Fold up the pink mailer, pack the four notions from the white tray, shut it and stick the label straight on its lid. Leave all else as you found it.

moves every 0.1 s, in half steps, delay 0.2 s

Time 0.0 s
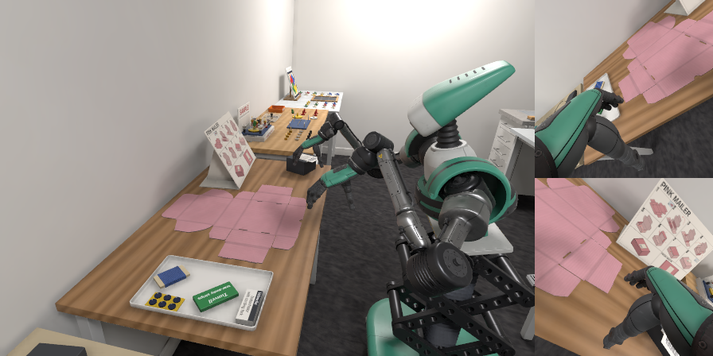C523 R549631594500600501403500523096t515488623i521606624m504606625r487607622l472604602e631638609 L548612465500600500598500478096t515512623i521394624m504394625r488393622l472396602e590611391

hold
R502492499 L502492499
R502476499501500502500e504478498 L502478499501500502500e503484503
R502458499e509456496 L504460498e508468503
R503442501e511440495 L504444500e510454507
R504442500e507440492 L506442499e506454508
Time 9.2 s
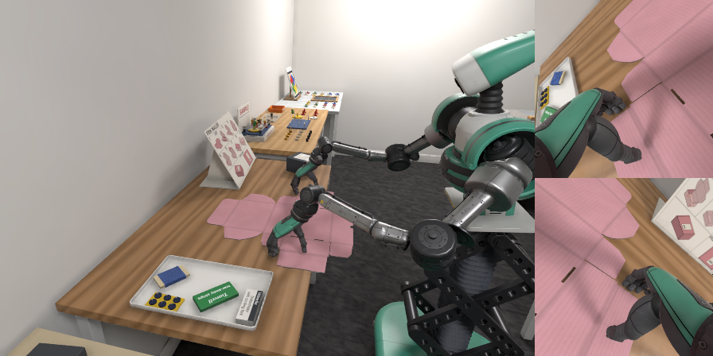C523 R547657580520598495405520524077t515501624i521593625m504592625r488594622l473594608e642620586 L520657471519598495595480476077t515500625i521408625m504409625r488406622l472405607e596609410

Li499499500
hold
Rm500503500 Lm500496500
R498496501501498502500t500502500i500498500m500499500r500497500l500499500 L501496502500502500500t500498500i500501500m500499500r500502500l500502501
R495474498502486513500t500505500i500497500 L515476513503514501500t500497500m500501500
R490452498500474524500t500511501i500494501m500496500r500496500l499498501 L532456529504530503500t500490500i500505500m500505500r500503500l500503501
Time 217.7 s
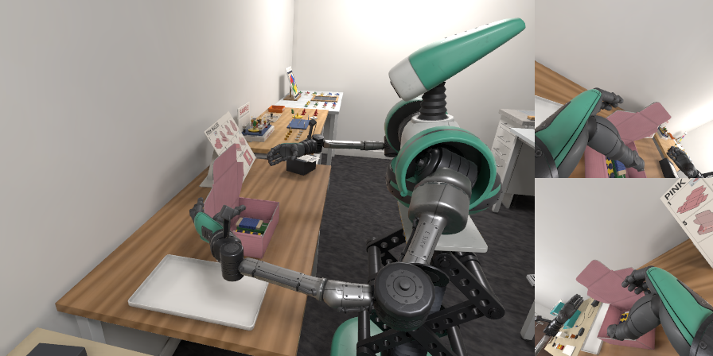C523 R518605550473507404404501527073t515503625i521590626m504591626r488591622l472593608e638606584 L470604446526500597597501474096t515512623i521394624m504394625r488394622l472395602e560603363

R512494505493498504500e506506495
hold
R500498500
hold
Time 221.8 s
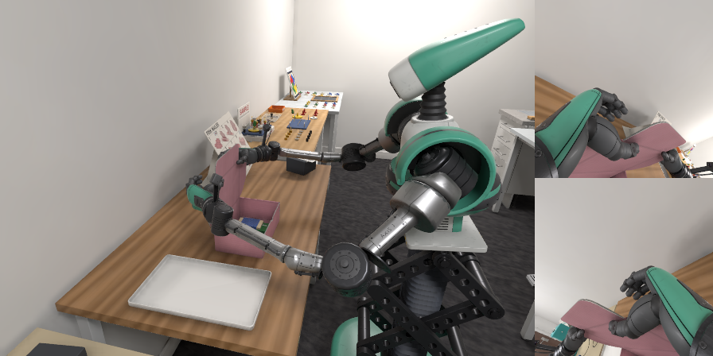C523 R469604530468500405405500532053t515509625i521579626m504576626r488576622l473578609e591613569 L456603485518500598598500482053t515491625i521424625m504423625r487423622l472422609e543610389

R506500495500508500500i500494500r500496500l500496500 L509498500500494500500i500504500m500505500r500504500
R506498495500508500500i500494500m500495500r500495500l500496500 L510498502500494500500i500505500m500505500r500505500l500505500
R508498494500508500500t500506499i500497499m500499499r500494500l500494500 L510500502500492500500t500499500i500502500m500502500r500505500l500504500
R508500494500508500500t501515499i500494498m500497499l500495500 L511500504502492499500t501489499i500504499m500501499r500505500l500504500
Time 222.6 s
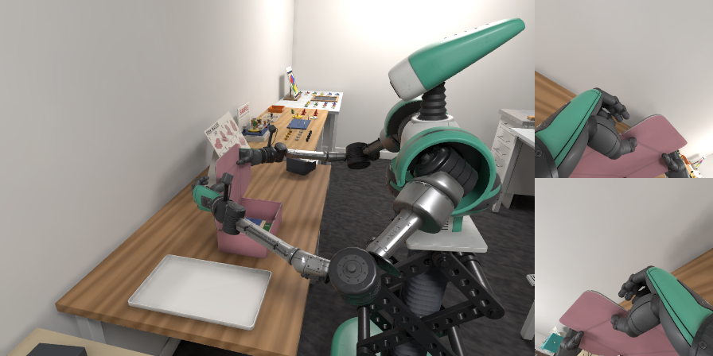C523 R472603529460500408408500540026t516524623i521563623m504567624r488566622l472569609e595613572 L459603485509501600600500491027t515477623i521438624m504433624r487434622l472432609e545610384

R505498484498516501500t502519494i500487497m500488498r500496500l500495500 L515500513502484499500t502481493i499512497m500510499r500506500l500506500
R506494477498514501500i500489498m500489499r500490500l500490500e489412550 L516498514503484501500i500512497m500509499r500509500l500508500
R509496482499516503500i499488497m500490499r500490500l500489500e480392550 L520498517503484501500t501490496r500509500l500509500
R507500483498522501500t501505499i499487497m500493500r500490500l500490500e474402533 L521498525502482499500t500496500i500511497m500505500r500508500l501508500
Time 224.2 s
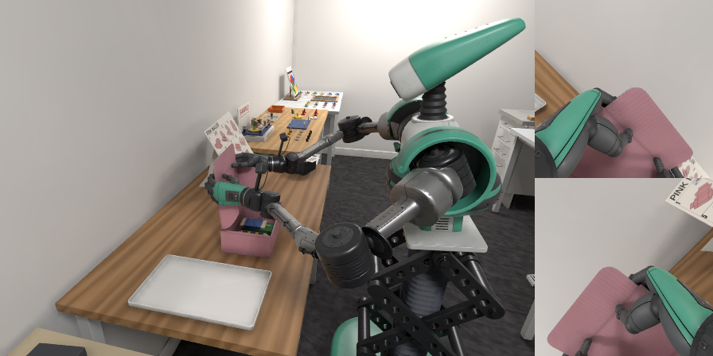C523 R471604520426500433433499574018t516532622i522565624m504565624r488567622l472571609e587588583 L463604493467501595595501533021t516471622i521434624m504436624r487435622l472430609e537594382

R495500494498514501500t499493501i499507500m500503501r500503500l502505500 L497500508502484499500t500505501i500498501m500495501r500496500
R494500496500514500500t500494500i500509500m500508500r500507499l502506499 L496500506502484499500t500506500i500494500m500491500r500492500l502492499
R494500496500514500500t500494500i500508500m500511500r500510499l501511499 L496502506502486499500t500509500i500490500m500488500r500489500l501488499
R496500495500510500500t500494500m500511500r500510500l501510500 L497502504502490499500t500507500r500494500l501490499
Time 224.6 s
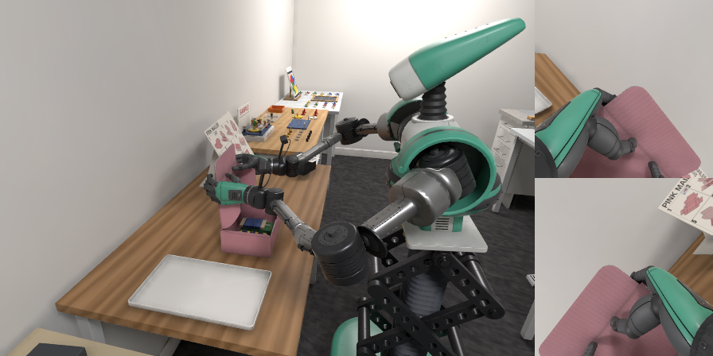C523 R470604520420500440440500580043t515516624i520575625m504572625r488573622l474579608e585589581 L462604493459501591591501541040t515483624i521427625m504428625r488427622l474420608e536596384

Rr500506500l499505501 L499500503t500504500r500494500l501493499
Ll501496499
Rl499497501 Li500499500l499497500
Rl499497501 Ll498499500
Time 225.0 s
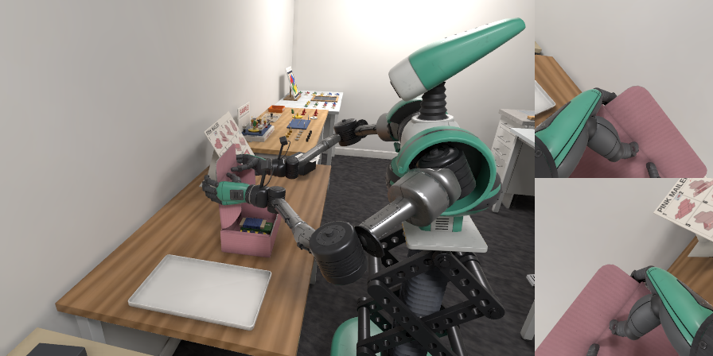C523 R470605520417500445445499583057t515511624i521583625m504583625r488583621l473589608e584590579 L462604494454501589589500546058t515490624i521418625m504417625r488416622l475407607e536597386

R506500495499500503500t500499500i500501500m500501500r500501500 L507500501502500504500i500499500m500499500r500499500l500500501
R520502490500500504500l499498501 L521502498503500505500i500499500l500502501e505504496
R531504487499500507500t500499500i500502500m500502500r500502500l499499501 L533502495504498507500t500501500i500498500m500498500l500503501e507506492
R537506484500500509500m500501500 L538502495504500509500l500505502
R538508481501500511500t500499500m500501500l499499501e510510502 L538506495505500511500t500502500r500499500l499504501
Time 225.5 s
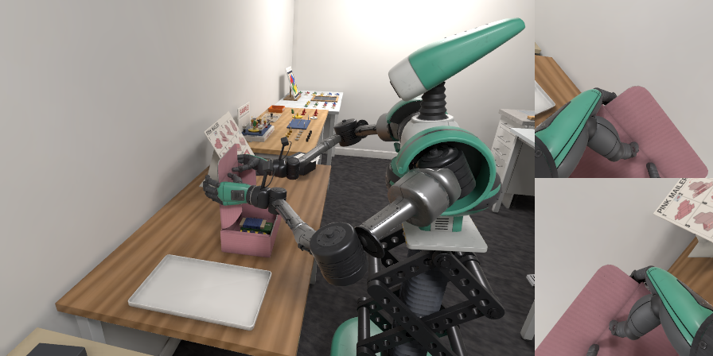C523 R472605520417499445445498583059t515510624i521583625m504584625r488584621l473588609e585591580 L464605493454499589589502546059t515490624i521417625m504416625r488416622l474407607e537597385

R536510482502500513500i500501501 L538508495506500513500l499504502
R536510482502500513500t500499501r500501500 L538510497506500513500i500499500r500499500l498503501
R536514482500500513500 L538512497506500513500l499503501
R535516481500500513500m500501500 L538514497506498513500l499504501
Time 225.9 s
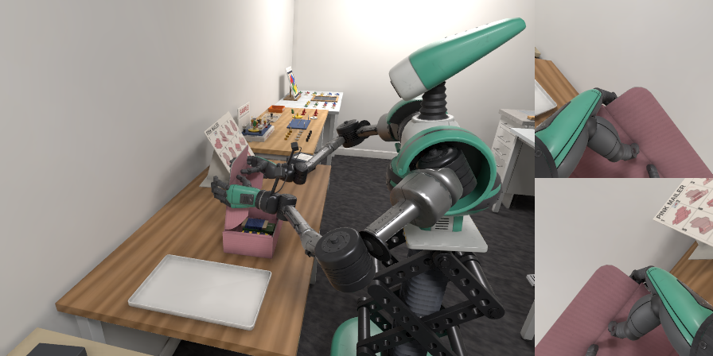C523 R479605518417494445445492583062t515508624i521585625m504585625r488585621l473591609e587592581 L470605491454495589589508546062t515492624i521415625m504415625r488415622l474410609e539599383

R535520481500500513500t499502500l498495501 L538518497508498512500l498503501
R532522480500500513500t499504500i500499500m500499500r500496500l499499500 L537520498508498512500t500498501l498503501
R532524480500500513500t499508500i500497500m500498500r500494500 L537522498508498512500t500496501
R525520483499500512500r500495500l499498501 L529520499507498510500t499495501
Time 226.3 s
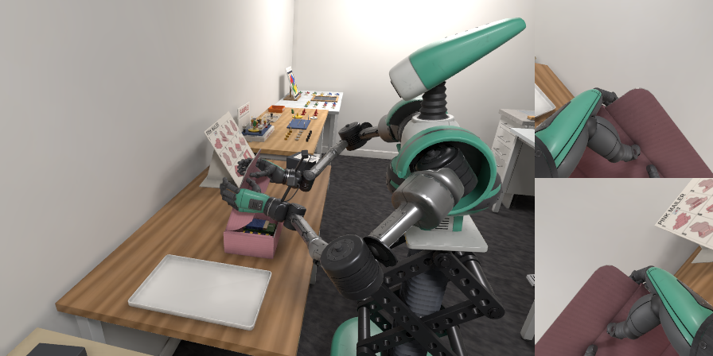C523 R486607517418488444446484582065t516505625i521585626m504585625r488586621l474590609e590596581 L478607489456488589588516546065t515495624i521415625m504415625r488415622l474411609e542602381

L517514503t499497500i500501500r500501500l498502501
Lt499491500i500504500m500502500r500506500l499502501
Rl498500500 Ll499502501
Rt499506500 Ll499502501
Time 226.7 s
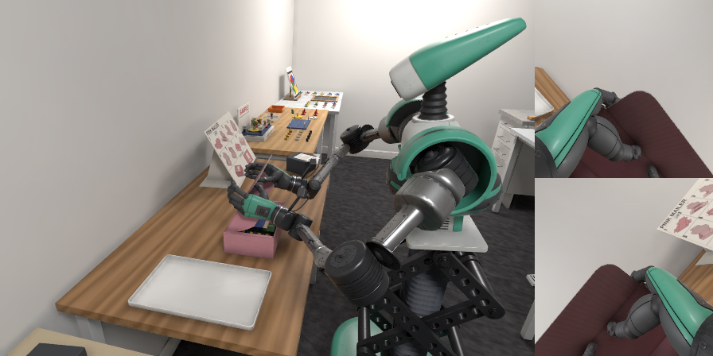C523 R491609515420482443447477581062t516507625i521583626m504584625r488581621l474595607e592598581 L483609488458483589586523545066t516496625i521415625m504415625r488415622l473410609e544604380

R499504489t499504500i500501500 L504506507l499502501
R508508489494504501500t499502500i500502500m500501500r500501500 L515510504t499493500i500499500m500499500r500498500e499508507
R522514487495502503500t499500500i500503500m500502500r500504500e497510495 L527514500505496497500t499496500i500496500m500497500r500494500e504510503
R531518482496502502500t499496500i500507500m500507500r500509500l498499501 L536518496506496499500t499501500i500491500m500493500r500489500l499501500e508514503
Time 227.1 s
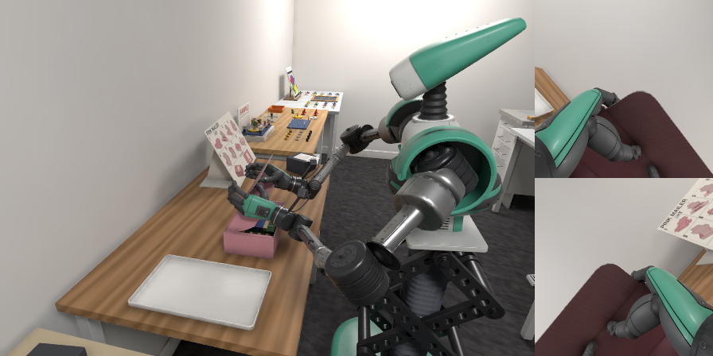C523 R492609515420482443447477581061t516508625i521583626m504584625r488581621l474597606e592598581 L483609488458483589586524545064t516496624i521418625m504417625r488420622l473407608e544604380

R533516481497502504500t499499500i500503500m500504500r500507500l499493503 L538518495507496501500t499498500i500495500m500496500r499493500l498503501
R535516481497502504500t499494500i500507500m500507500r500509500l498497502 L538518497507496501500t499502500i500492500m500493500r499492499l498499500
R535518481497500504500t499497500i500503500m500503500r500504500l499494503 L538518497507498501500t500499501i500497500m500497501r500497499l497500500
R535516481497500504500t499493500i500507500m500507500r500507500l498497501 L537518498506498499500t500503501i500493500m500493501r500493500l497498499
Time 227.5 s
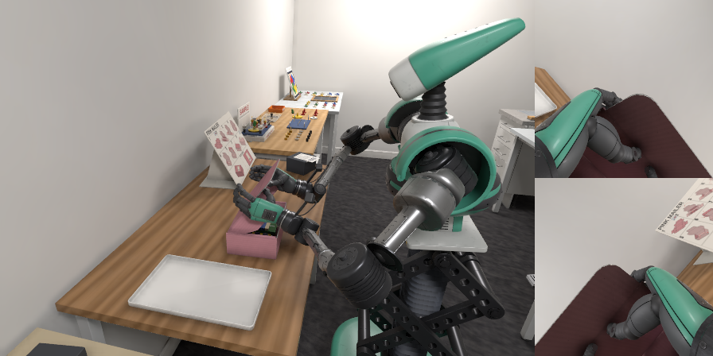C523 R497612513420480443448476582070t516504624i521588626m504589625r488588622l473599605e593599581 L489611486458481589585525546072t515499624i521411625m504412625r488411622l474406607e545605379

R533516481495500504500t500496500i500503500m500503500r500503500l498495502 L535518498506498499500t501499501i500498500m500497500r500497500l497502501
R528518484t500493499i500506499m500506500r500506500l498499500 L531516500506498499500t502503501i500494500m500494500r500494500l498500500
R522520487t501497500l498499501 L525516501506498499500
R518520487496500500500t501494500i500506500m500506500r500506500l498502499 L519518502504498500500t504504500i500494500m500494500r500494500l498499500
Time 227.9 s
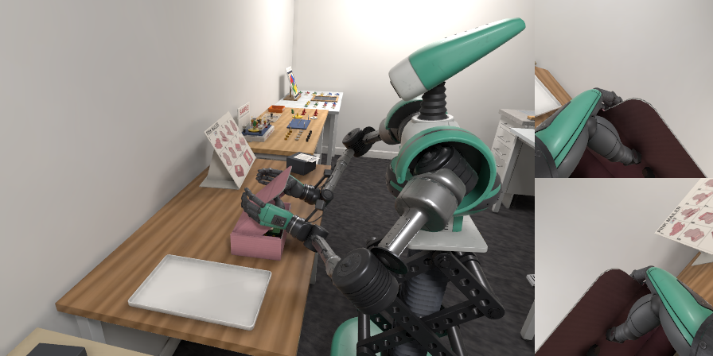C523 R504614511421478443449473582083t514497624i521595626m504595625r488595622l473597606e595602581 L496614484459479589585527546084t513504624i521405626m504405626r488405622l473403606e548607377

R517520489t502498500i500502500m500502500r500502500l498499501 L516518501l498498499
R516520488496500502500t502495499i500504500m500505500r500505500l498499500 L516518501t505503499i500496499m500495499r500495500l498497499
R515520486t502498500i500502500m500503500r500503500 L517518503505500497500t506501500i500497499m500496500r500496500l498497498
R515524486t503496499i500505499m500506500r500506500l497501499 L520522504t507501500i500496499m500495500r500495500
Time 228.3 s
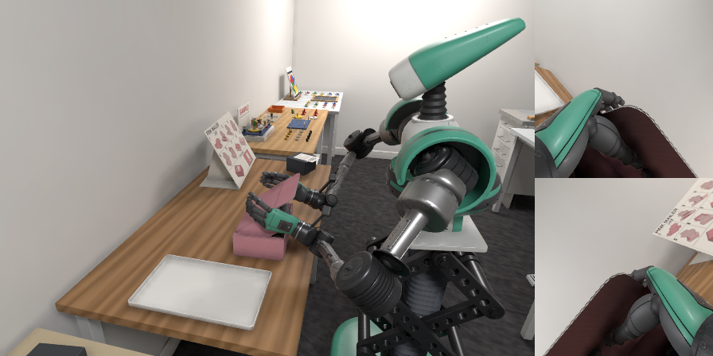C523 R508618511421477443450472582096t514490623i521601625m504600625r488600622l473601604e597604580 L500618483459478588584528546096t512511623i521399626m504400626r487399622l473398604e549609377

R518528487t503498499e496512491 L521526503l497496497e502514513
R514524487l496501500 L515520504t509499501l496497498
R505512491t504502501i501500500m501500500r500498500l496498501 Lt510494503i500502501m500502500r500502500l495499499
R491492495t503508503i500497501m501498500r500493500l497498501 L494488510t510493503l495501500
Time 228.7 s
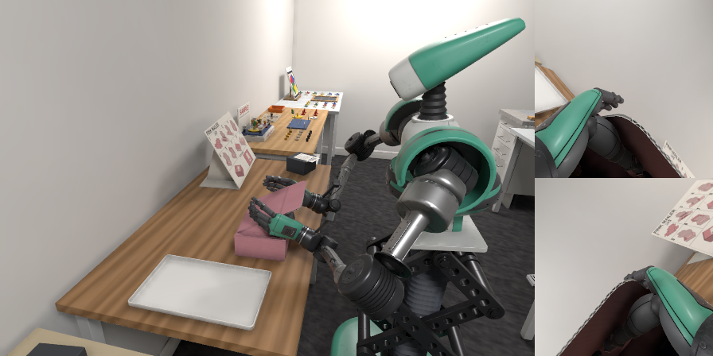C523 R511622510421476443450471582096t513485622i521605625m503605625r488606622l474603603e597606579 L504622482459478589584529546096t511516621i521394624m504394625r488393622l474396602e551610377

R479476499t502511504i500496502m500497501l498498501 L482472513t505489504i499503501m500501500r500504500l497502501
R473470500494498496500l498498501 L473466513t503489504r500504500l498502501
R471472501493498495500t501511503i500495501m500495500r500495500 L473468513505500493500t501491503l499502501
R470474503495500494500 L472470511505500493500t500492502i500503501m500502500r500504500l500502501
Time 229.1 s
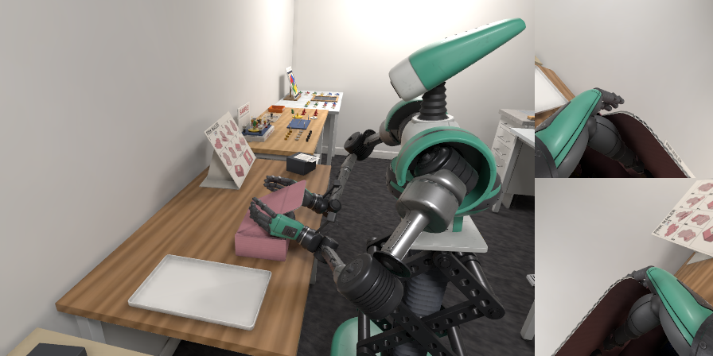C523 R511620510421476443450471582096t514488623i521603625m504604625r488601622l474604603e597605580 L503620483459478588584529546096t514513623i521396625m504396625r488396622l473395602e550609377

R472474507495500494500l498498501 L471470510503500492500t500493502m500503500l500502501
R476474519494500492500i500502499 L470472499502500490500t501494502i500503501r500503500
R482476531493500490500t500503501i500503499l499498501 L469474482501500488500t501495501m500502500l500502501
R492480560495500489500l500498501e528462531 L464478453499500489500l500502501
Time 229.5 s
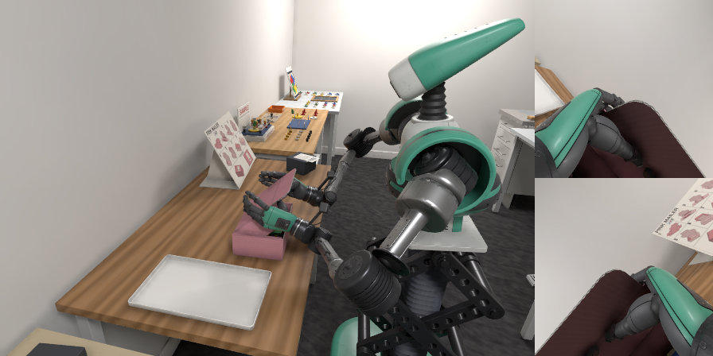C523 R505614512420479443449475582085t515497625i521594628m504600625r488596622l473601604e597601582 L496614484457480588585525547092t514506625i521400626m504398625r488401622l472398604e548606376

R500484587496500491500t500503500i500503499m500499500l500498501e549450541 L459486425497500490500t500497500i500501500m500502500r500501500l500502501
R509490600496500491500t500495499i500510498r500499500l500498501e562450541 L461490412498500492500t500496501i500503500m500502500r500502500l500502501
R512492583t500497498i500505498m500495500r500498500e555462531 L471492423499500494500t500498500i500502500
R509498545498502496500t500498499i500500498m500495500 L486498458t500498500m500502500r500502500
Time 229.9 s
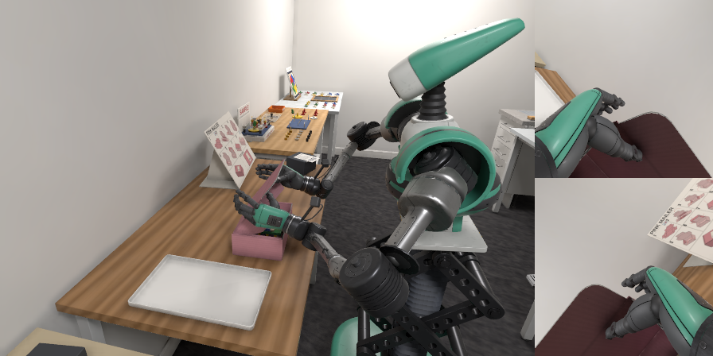C523 R503611522419483444447480582081t515500626i521592628m504599625r488596622l473596606e602595587 L490611475456483588586519546086t515501626i521401626m504399625r488402622l473403606e550600369

Rt500501499 L494500487
Rt500503499m500498500 Lt500498500i500501500m500502500r500502500
R501500506m500496500r499497500l500498501 L497500495
R509498540499500498500t500504500i500498500 L488498461499500498500i500501500r500502500
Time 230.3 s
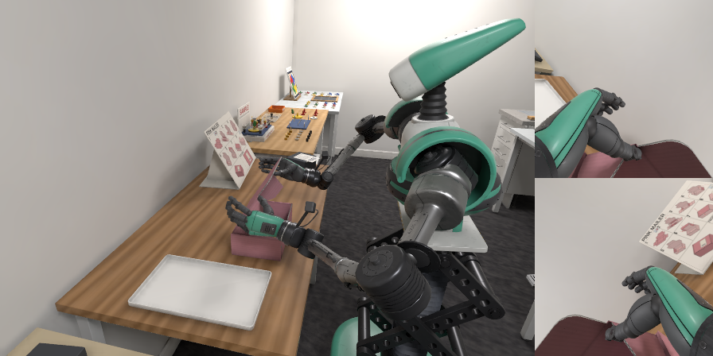C523 R505610533418484444447483583081t515498625i521593626m504594625r488594622l473595607e609590591 L486610465456485589587517546082t515499626i521404626m504402625r488404621l473404607e553594363

R513496572500500496500t500508501i500496500 L475498432500500496500i500501500m500501500
R512496561t500516501i500492500m500496500r500499500 L478498442t500498500
R506498526t500501500i500502500m499500500 Lt500497500i500502500m500502500l500501500
Ri500502500m500501500 Lt500505499i500497499r500502500l500502501
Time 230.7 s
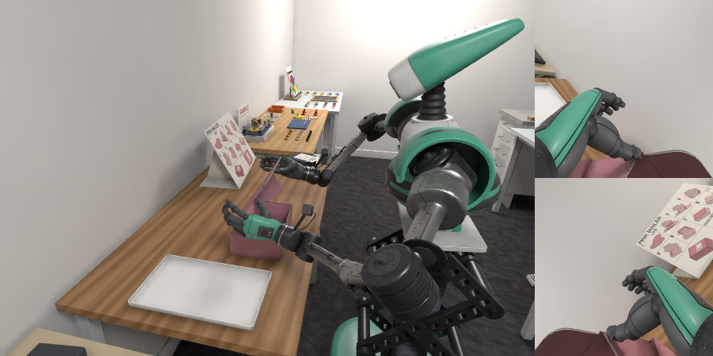C523 R506610540418485444446484583074t515502624i521591626m504591625r487592622l473593608e614587593 L483610458456486589587516546079t515498626i521405627m504403625r488406621l473404607e556591359

Rt500492499 Lt500503499i500500499m500505500l500503501
L500500500t500502499m500505500
Li500503500
Lt500498500i500504500
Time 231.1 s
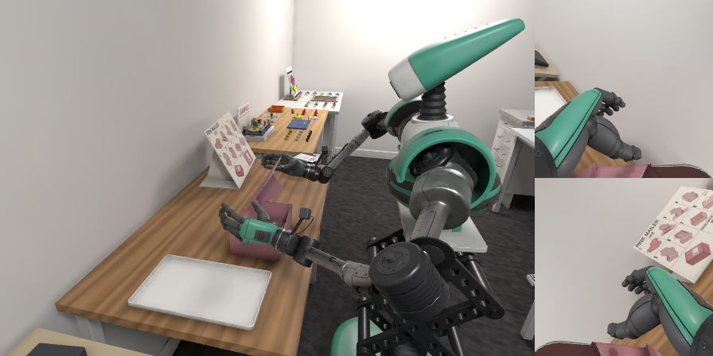C523 R506610543418486444446484583072t515504625i521591626m504591625r487592622l473593608e616586594 L482610455456486588587515546080t515499625i521404626m504405625r488408621l473407608e557589358

Lt500491501i500505501m500503500
Lt501478500i500511501m500507500
Lt500501500i500499500m500501500 B497500500
Lt500495499i500504499m500502499 B486500500
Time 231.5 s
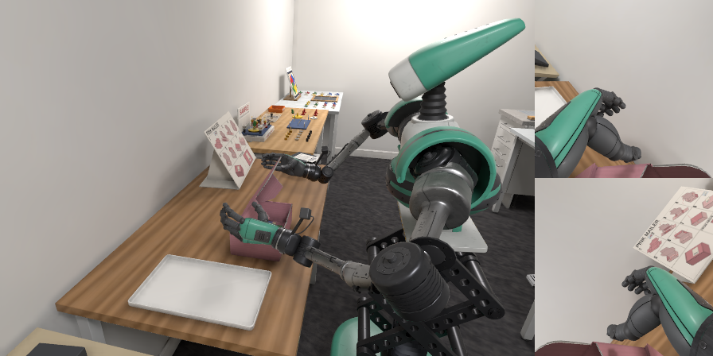C523 R507610543418486444446484583073t515503624i521591626m504591625r487591622l473593608e616586594 L482610455456486588587515546069t515494625i520410626m504410625r488408621l473408608e557589358

Lt499512499i501495499m500496500 B474499500
R508494498500500500500 Lt500507499 B470499500
B479500500
hold
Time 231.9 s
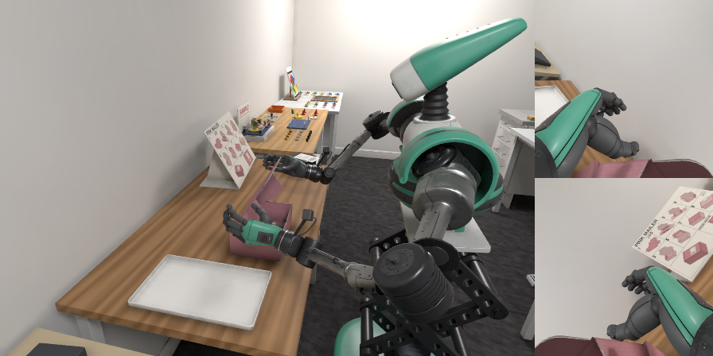C523 R512611542418486444446485583073t515503624i521591626m504591625r487591622l473593608e624586592 L488611454456486589587515546065t515491625i521412626m504411625r488408621l473408608e565589356

hold
hold
hold
hold
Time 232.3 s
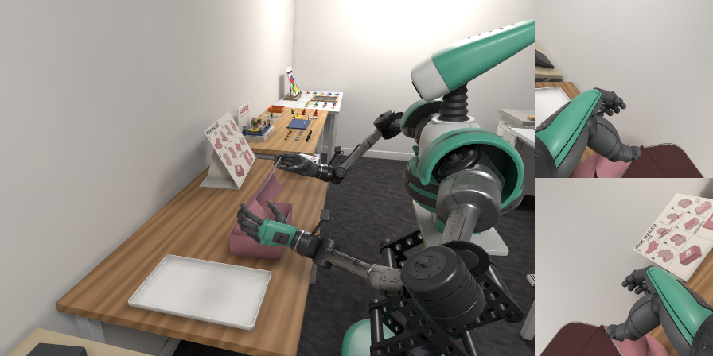C523 R517610541418486444446484583073t515503624i521591626m504591625r487591622l473593608e627586591 L493610452456486588587515546072t515497625i521410626m504410625r488408621l473408608e568589355

hold
hold
hold
hold
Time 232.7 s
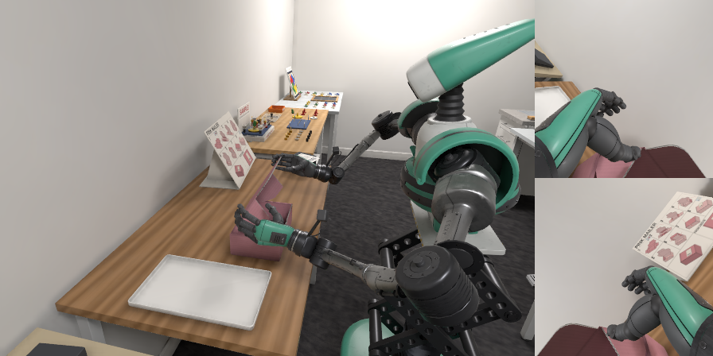C523 R517610541418486444446484583073t515503624i521591626m504591625r487591622l473593608e626586591 L493610453456486588587516546072t515497625i521410626m504410625r488408621l473408608e567589355

hold
R504486498521494506500t500502500i500498500m500498500r500498500l500498501 L488504499484512517500r500501500
R505474496538486510500t500506501i500499500m500499500r500497500l500497501 L474514497467526532500t500499500i500501500m500501500r500502500l500501501
R505468496550482511500t500503500m500498500r500498500l500498501 L463520493455534540500t500495500
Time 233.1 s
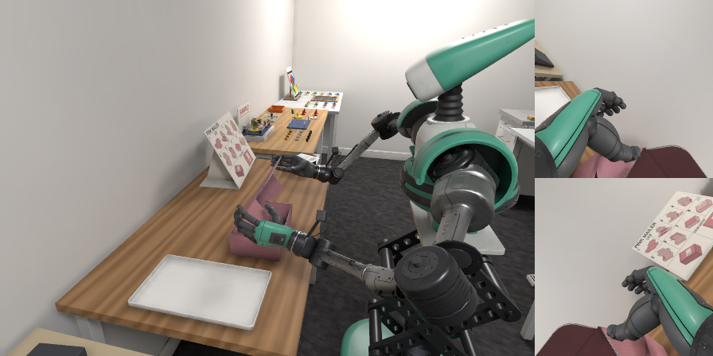C523 R516610541418486444446485583073t515503624i521591626m504591625r487591622l473593608e626586591 L492610453456486588587515546072t515497625i521410626m504410625r488408621l473408608e567589355

R504468494551482513500t500501500i500501500m499500500r500497500l500498501 L466520494455534540500t500498500m500502500r500502500l500502501
R504466494551482513500t500507500i500497500m500498500 L467520496455532540500t500496500i500502500
R504466494549482514500t500501500i500499500m500498500l500498500 L468520498455532540500t500492500i499505500m500503500r500502500
R505466493549482514500t500501500i500497500m500496500r500498500l500498500 L467518496455532540500t500499500i499500500m500501500
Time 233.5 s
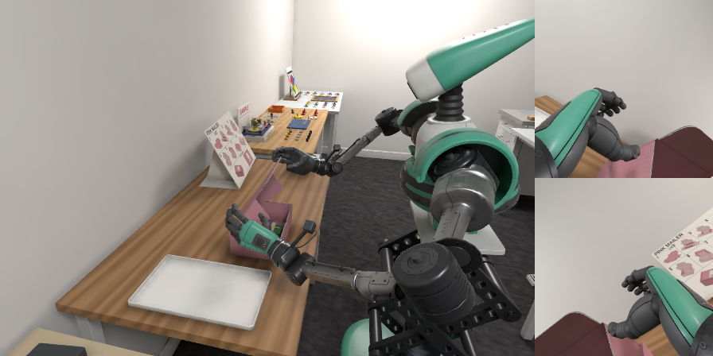C523 R517604539426501433440453565069t515506624i521590626m504590625r487588622l473590609e631580593 L486614452479505598585549516069t515494625i521410626m504411625r488410621l473409609e565588356

R505466493549482514500t500500499i500497500m500495500r500497500l499497500 L468518498454534538500t500495500i500502500m500502500r499502500l500501500
R505466491550482511500t500501500 L469518500455534540500t500504500i501500500m500501500
R505466491550482511500t500503500i501497500m500496500r500497500l500497500 L471518501453534541500t500502500i500502500m500502500r500502500l500502500e452476539
R504466489551482513500i501496500m500498500 L471518501453532541500i500501500m500501500e451472542
